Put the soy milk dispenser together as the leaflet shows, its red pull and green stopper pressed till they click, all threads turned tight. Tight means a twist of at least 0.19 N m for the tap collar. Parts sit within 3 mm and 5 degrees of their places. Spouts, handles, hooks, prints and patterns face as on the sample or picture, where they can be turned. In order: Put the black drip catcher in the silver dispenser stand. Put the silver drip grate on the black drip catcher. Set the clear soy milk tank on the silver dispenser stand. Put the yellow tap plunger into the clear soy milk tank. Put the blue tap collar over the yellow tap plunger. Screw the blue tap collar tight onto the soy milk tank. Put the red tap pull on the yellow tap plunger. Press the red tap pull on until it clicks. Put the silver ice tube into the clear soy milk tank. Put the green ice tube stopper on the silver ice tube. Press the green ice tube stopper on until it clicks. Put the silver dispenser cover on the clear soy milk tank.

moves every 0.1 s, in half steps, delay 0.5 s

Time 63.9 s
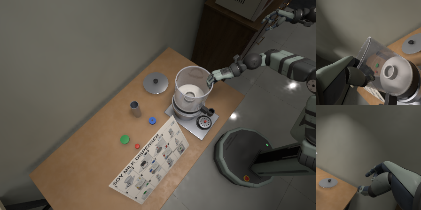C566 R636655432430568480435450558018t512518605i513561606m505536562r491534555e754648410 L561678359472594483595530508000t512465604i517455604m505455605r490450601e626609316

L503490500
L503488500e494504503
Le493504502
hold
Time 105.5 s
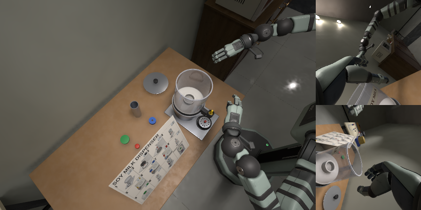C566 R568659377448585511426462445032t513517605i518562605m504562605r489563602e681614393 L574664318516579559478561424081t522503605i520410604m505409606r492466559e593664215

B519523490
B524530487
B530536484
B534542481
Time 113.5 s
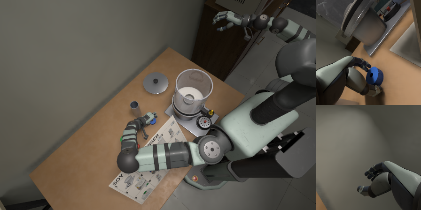C566 R572655433432571519434430527032t513517605i518562605m504562605r489563602e684651386 L484754336513598515435520427050t513494604i520430606m505433605r492466556e469660266

Lt500498500i500501499m500501499
Lt500489499i500504499m500505498r500500499
Lt501481498i499508499m500509498r500500497
L501496498t502476496i499510498m500511497
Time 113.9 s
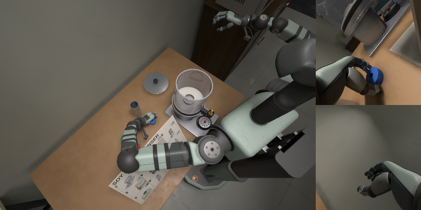C566 R572655433432571519434430527032t513517605i518562605m504562605r489563602e684651386 L484754336513598515435520427044t512492604i520435606m505437605r492466556e469660266

L501468498500498500500i499510498
L499436502500492500500t502476496i499512498m500512497r500500498
L498416508498480499500r500500498e513482445
R502498497 L498410512496470500500r500500498e516488440
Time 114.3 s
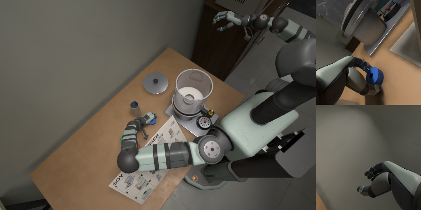C566 R573655433432571519434430527032t513517605i518562605m504562605r489563602e684651386 L484754336513598515435520427041t512491604i520436605m505438605r492466555e469660266

L496410516493464501500e516490452
L494414519492464498500r500500498e512496463
L493416521494464499500e509496475
L494418519496462500500
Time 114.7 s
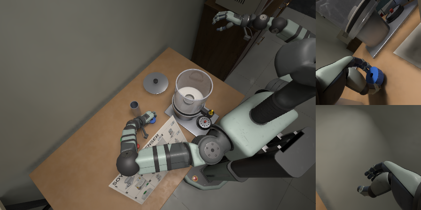C566 R572655433432571519434430527032t513517605i518562605m504562605r489563602e684652386 L483745337513598516439520423040t513490604i520437605m505438605r492466552e471656258

L495420518497462498500r500499498
L496424516497462498500
L496428516498464499500
L496428516501464498500
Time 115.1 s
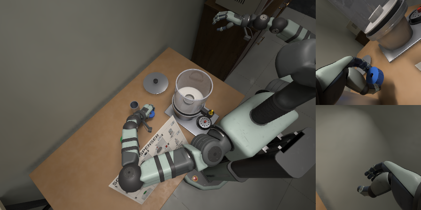C566 R572655433432571519434430527032t513517605i518562605m504562605r489563602e684651386 L482726341510599514462516409040t513490604i520437605m506438605r492466550e474655248

L495430513501462498500r500499499
L495432513500462500500
L497434514502462501500
L498434515502462501500
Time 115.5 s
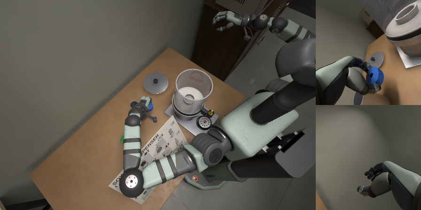C566 R572655433432571519434430527032t513517605i518562605m504562605r489563602e684651386 L480709345506599513490514402040t513490604i520437605m506438605r492465548e475652247

L499434513502462501500
L499436513502462501500
L502436513502462501500
L506436510502462501500
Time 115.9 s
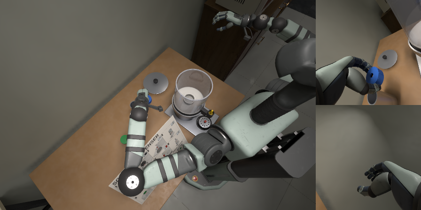C566 R572655433432571519434430527032t513517605i518562605m504562605r489563602e684651386 L479694349502599515518514403040t513490604i520437605m506438605r492464547e475644250

L508438509501462503500
L513440510501462503500
L516442509502462504500
L517448510502462504500
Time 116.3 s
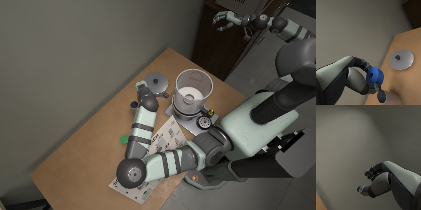C566 R572655433432571519434430527032t513517605i518562605m504562605r489563602e684651386 L478678353496599516548516414040t513490604i520437605m506438605r492464547e478629258

L521454507501462503500t503476496e567432552
L524462507501464503500e583432549
L522472506502466504500e581442544
L520482505501472503500e571456540
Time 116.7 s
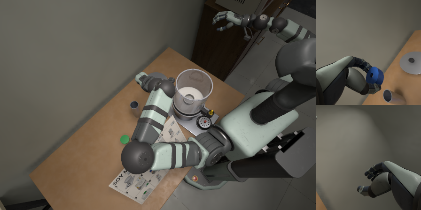C566 R572655433432571519434430527032t513517605i518562605m504562605r489563602e684651386 L480666355490598515567518428040t513490604i520437605m506438605r492464547e487612268

L512492502501480503500e554472531
L506498501501486503500e536484522
hold
L500500496
